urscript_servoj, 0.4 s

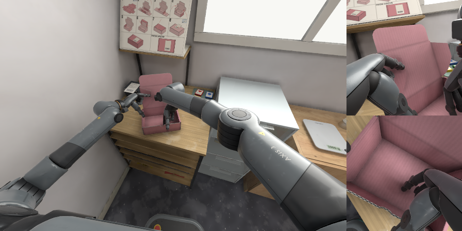R joints 79 1 -82 36 93 -70 38, 588 111 795, -63 1 -78, 76 24 -61, 64, tips 17 -13 122, 28 92 126, 6 44 75, -13 40 67. L joints 9 49 -17 105 55 -28 28, 640 240 883, 33 -55 -77, -92 0 -39, 74, tips 17 13 122, 30 -110 122, 6 -43 75, -13 -40 67. Torso joints 622. Base. Camera 129 11 1376, 68 9 -73, 13 -99 0
servoj([1.3864, 0.0155, -1.4239, 0.6366, 1.6316, -1.2241, 0.6601]) # right
rq_move(84) # right
set_thumb([0.017, -0.013, 0.122]) # right
set_index([0.028, 0.092, 0.126]) # right
set_middle([0.006, 0.044, 0.075]) # right
set_ring([-0.013, 0.040, 0.067]) # right
servoj([0.1576, 0.8524, -0.3035, 1.8399, 0.9520, -0.4880, 0.4838]) # left
rq_move(59) # left
set_thumb([0.017, 0.013, 0.122]) # left
set_index([0.030, -0.110, 0.122]) # left
set_middle([0.006, -0.043, 0.075]) # left
set_ring([-0.013, -0.040, 0.067]) # left
set_torso([0.622])
set_base([0.000, 0.000, 0.0000])

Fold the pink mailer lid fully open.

servoj([1.3817, -0.0307, -1.4217, 0.5576, 1.6436, -1.2547, 0.6272]) # right
rq_move(83) # right
set_thumb([0.017, -0.012, 0.122]) # right
set_index([0.027, 0.094, 0.127]) # right
servoj([-0.0273, 0.9752, -0.1981, 2.0871, 0.8397, -0.7503, 0.6745]) # left
rq_move(60) # left
set_thumb([0.017, 0.014, 0.121]) # left
set_index([0.030, -0.108, 0.123]) # left
set_middle([0.006, -0.043, 0.076]) # left
set_base([0.000, 0.000, 0.0004])
